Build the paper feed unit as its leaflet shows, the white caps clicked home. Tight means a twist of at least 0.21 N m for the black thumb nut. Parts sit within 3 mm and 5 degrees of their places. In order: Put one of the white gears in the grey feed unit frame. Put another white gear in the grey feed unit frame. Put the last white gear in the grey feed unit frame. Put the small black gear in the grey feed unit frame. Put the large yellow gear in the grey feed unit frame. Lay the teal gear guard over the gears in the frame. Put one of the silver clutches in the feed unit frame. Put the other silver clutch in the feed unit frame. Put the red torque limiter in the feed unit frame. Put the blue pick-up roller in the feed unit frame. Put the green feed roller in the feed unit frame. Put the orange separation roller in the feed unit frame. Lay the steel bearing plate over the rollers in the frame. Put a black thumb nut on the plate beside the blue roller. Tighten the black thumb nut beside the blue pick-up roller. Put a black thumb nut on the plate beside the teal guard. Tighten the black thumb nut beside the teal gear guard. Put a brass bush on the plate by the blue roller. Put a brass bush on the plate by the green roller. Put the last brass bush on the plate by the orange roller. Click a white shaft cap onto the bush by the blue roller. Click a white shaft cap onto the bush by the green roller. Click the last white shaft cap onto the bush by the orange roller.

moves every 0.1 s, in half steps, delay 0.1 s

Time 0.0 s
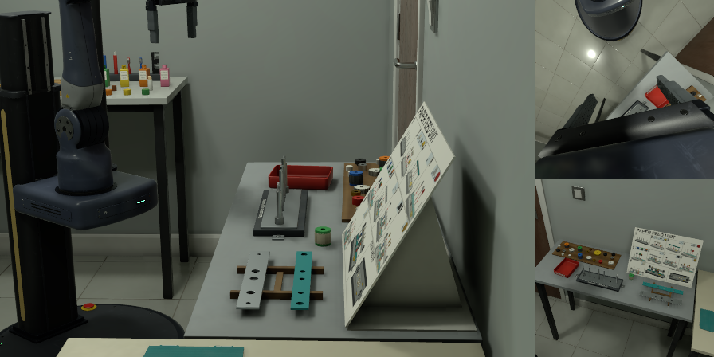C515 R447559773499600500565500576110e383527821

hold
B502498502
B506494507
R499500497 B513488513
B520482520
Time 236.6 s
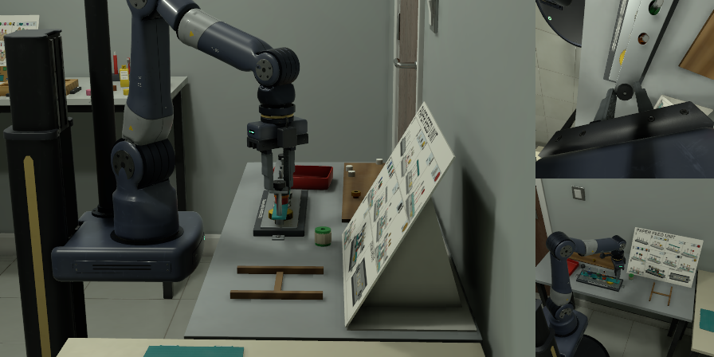C515 R504620667500600500587500550034e444528716

R500500500500500500466
hold
hold
hold
R500498500500524500500
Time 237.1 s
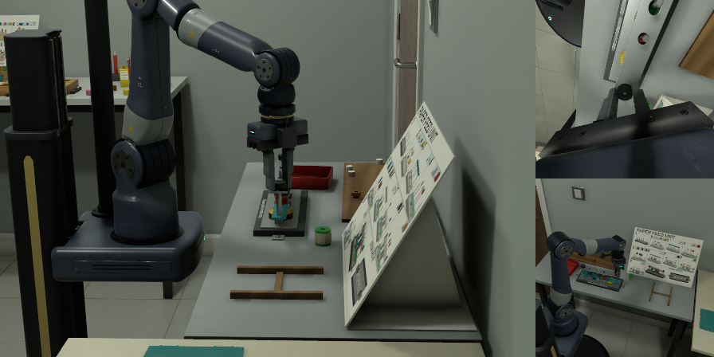C515 R504620667499600500587500550027e444528716

R500498500500566500500
R500498500501596498500
R500500500501606498500
R500500500500470500500
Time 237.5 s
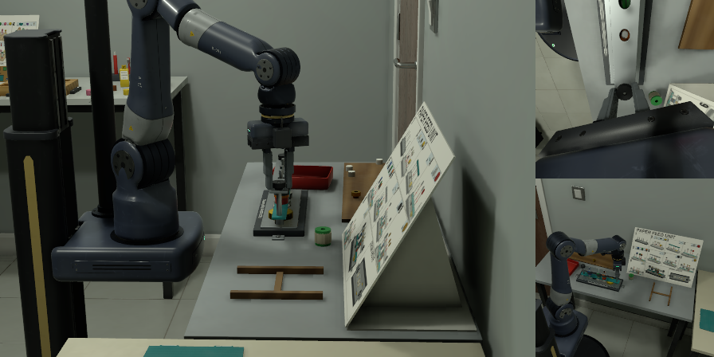C515 R504620667499600500599501512028e444528716

R500500500499424502500
hold
hold
hold
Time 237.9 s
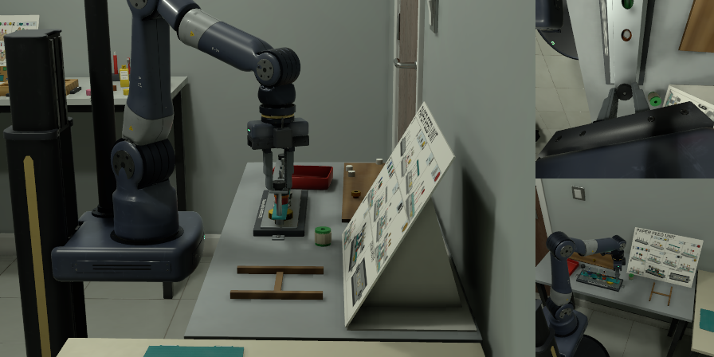C515 R504620667499600500597501524027e444528716

R500500500500504500500
R500500500500508500500
R500500500500512500500
R500500500500514500500
R500500500500514500500
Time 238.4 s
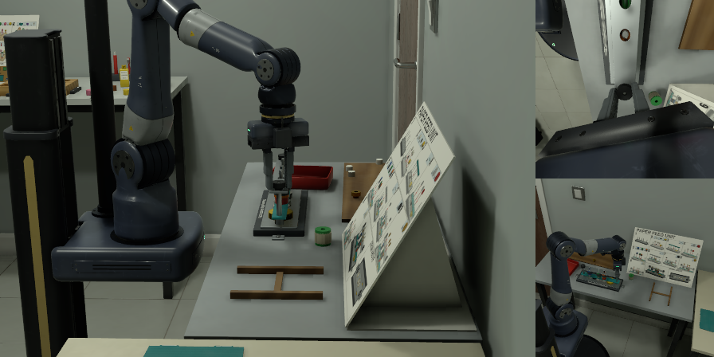C515 R504620667499600500598501520027e444528716

R500500500500512500500
hold
R500500500500506500500
hold
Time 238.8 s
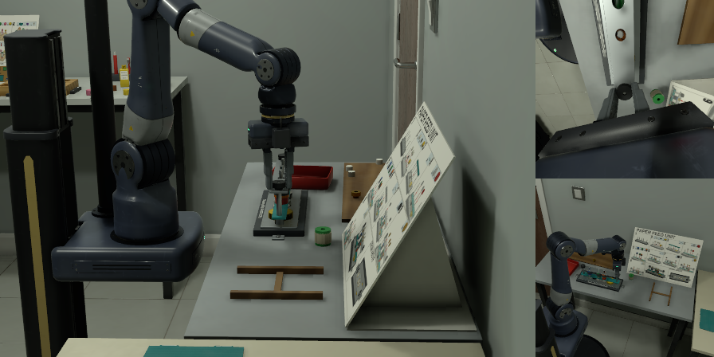C515 R504620667499600500599501515027e444528716

hold
R499500502500502500510
R499500502500502500508
hold
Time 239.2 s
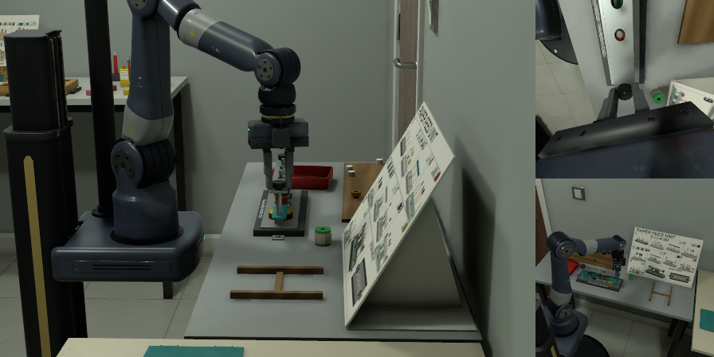C515 R504620667499600500599501514027e444528716

hold
R500496500
R500482500
R502468504
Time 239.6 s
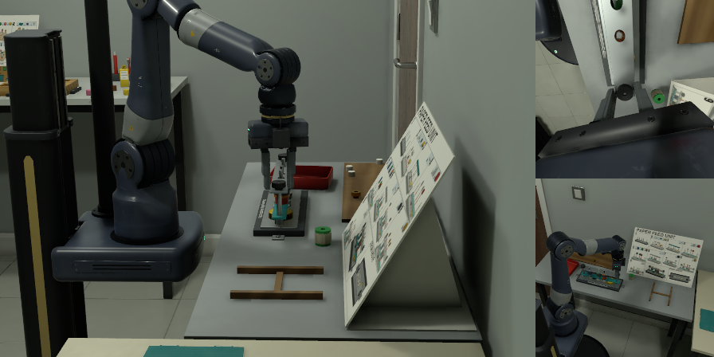C515 R504620668499600500599501513035e444528716

R517458521500502500500
R538458544501504498500
R561476571501508498500
R576500588500510500500
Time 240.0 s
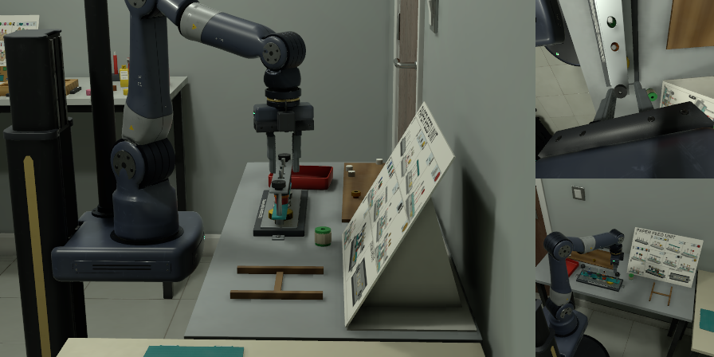C515 R509612672499600500599501512035e442528718

R585524596500512500500
R582538594501512498500
R579546592503514499500
R575548587503514499500
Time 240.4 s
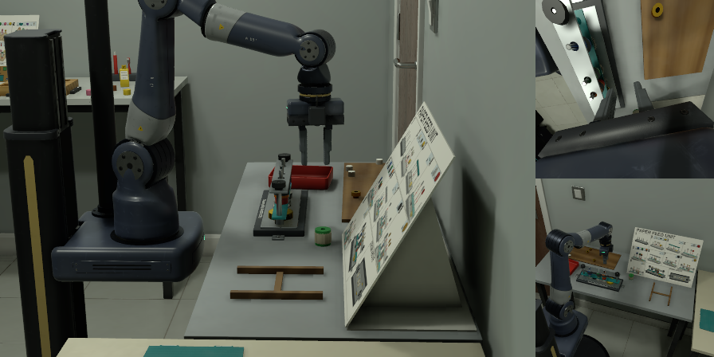C515 R526615692499600499600501503035e451529719

R568546578501510498500
R559538567501508498500
R546532554501506498500
R538524541501504498500
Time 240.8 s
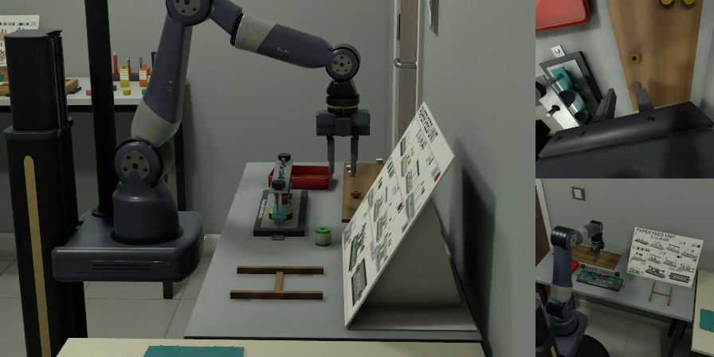C515 R540625710499600500600501495035e464533721

R526516529
R517510518501502498500
R506506509
hold
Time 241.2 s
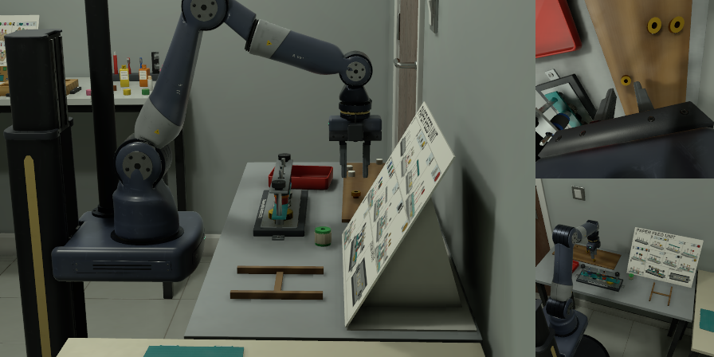C515 R547629717499600500600501492035e470535723

hold
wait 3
R499498497
hold
R498498499
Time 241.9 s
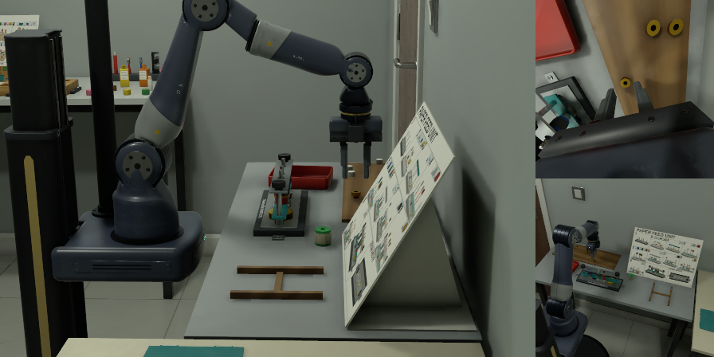C515 R547629717500600500600500492035e470535723

hold
hold
R498512499
R498526499
R498536499
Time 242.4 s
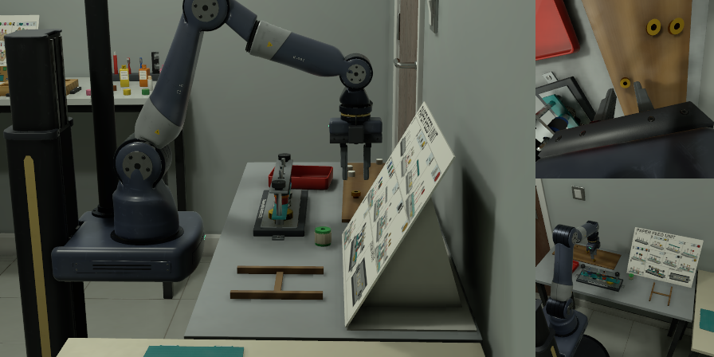C515 R547631717500600500600500492035e470536723

R498536499
R498528499
R500518500
R500508500
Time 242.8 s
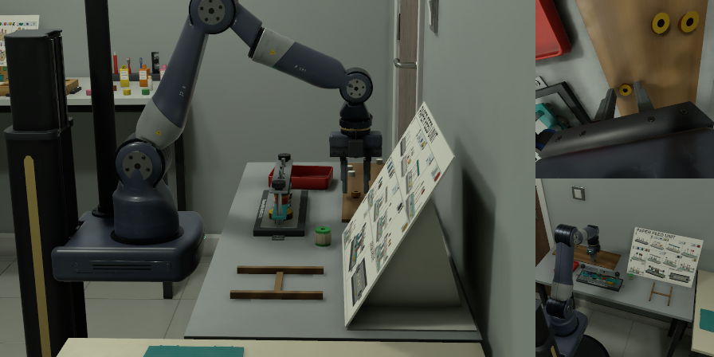C515 R547638717499600500600501492035e473537722

hold
R498498499
hold
R498498499500500500466
hold
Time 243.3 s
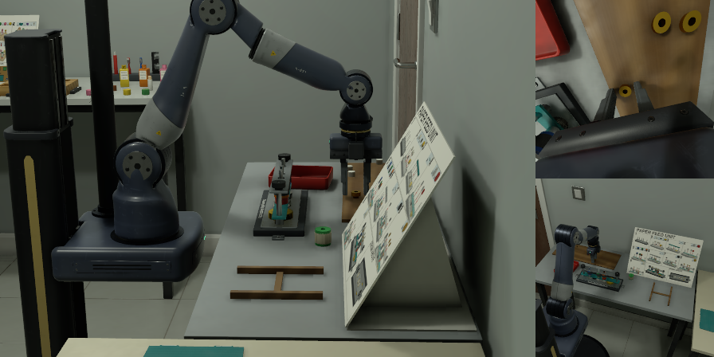C515 R547639717499600500600501492035e474537722

hold
hold
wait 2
R498496499
R498484499
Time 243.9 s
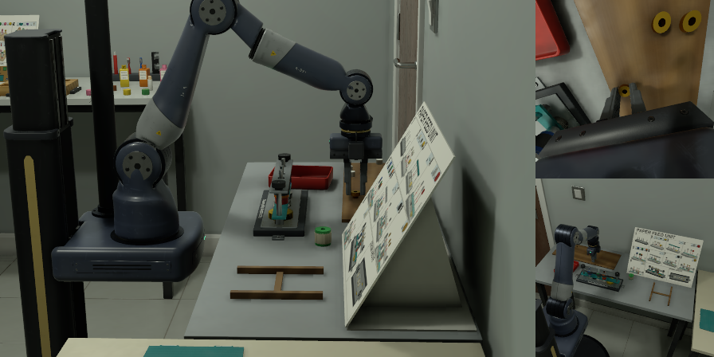C515 R547639717499600500600501492020e474537722

R498466499
R491442499
R479424499
R449416493
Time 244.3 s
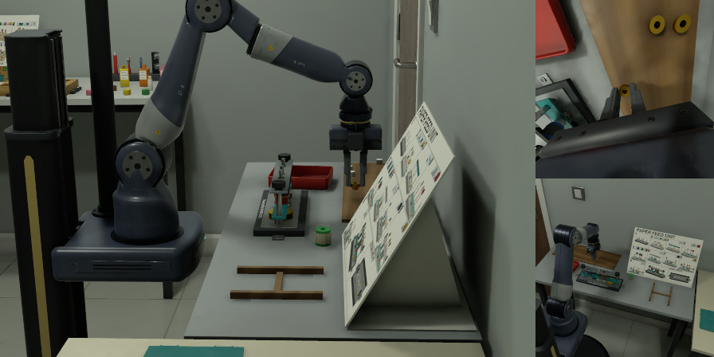C515 R546632717499600500600501492020e471536723

R418422487
R399434487
R396448487
R402464486
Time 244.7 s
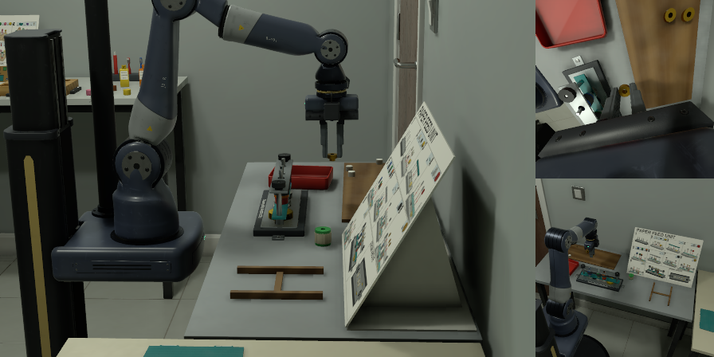C515 R531615714500600500600500492020e452529724

R413478486
R428492489
R443504492
R464512496
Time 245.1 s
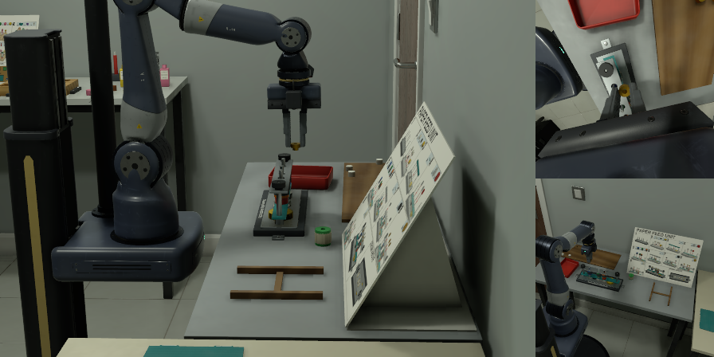C515 R513610712500600500600500492020e433527726

R482514498
R494508498
hold
hold
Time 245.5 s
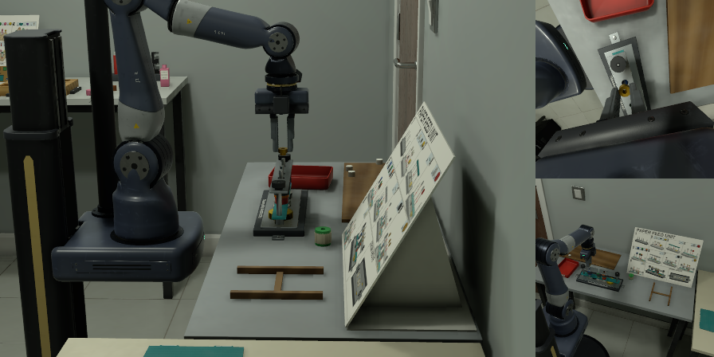C515 R508612711499600500600501492020e429527726

R499500497
R499504497
R501508498
R501508498
R500506500
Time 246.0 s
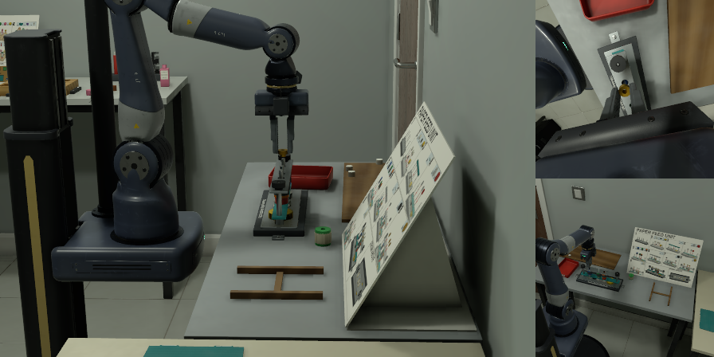C515 R508613711499600500600501492020e430527726

R500504500
R500504500
R498506499
R498506499
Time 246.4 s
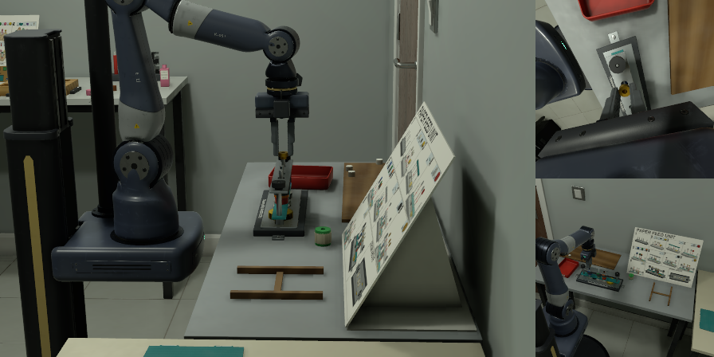C515 R508614711499600500600501492020e430527726

R498506499
hold
R500502500
hold
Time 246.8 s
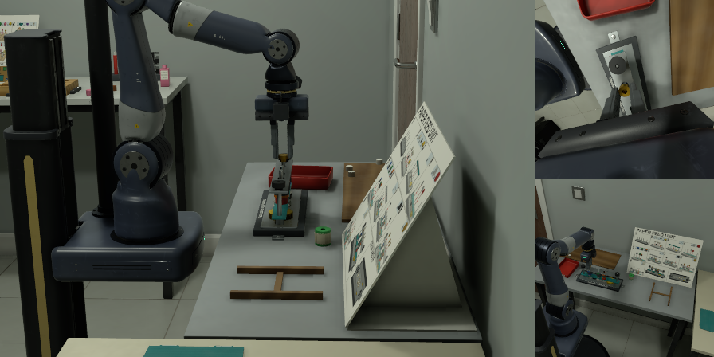C515 R508616711500600500600500492020e430527726

hold
hold
R499504497
R499512497
R500514500
